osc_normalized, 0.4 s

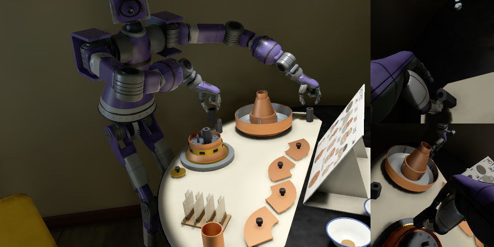R 340 121 192, 0 0 -100, 56 83 0, 12, tips 15 28 124, 15 67 125, 6 44 64, -10 42 57. L 542 571 101, 0 0 -100, -79 -61 0, 26, tips 15 -18 124, 15 -76 126, 6 -43 74, -10 -40 66. Base. Camera 1248 -812 712, -70 60 -40, 69 71 -14

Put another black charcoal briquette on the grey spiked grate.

[0.132, -0.252, -0.019, 0.012, -0.004, -0.128, 1.00, -0.006, -0.004, 0.006, -0.004, -0.012, 0.001, 0.000, 0.006, -0.004, 0.000, 0.007, -0.009, 0.000, 0.000, 0.000, 0.000, 0.000, 0.000, 0.45, 0.000, 0.000, 0.000, 0.000, 0.000, 0.000, 0.000, 0.000, 0.000, 0.000, 0.000, 0.000, 0.000, 0.000, 0.000]
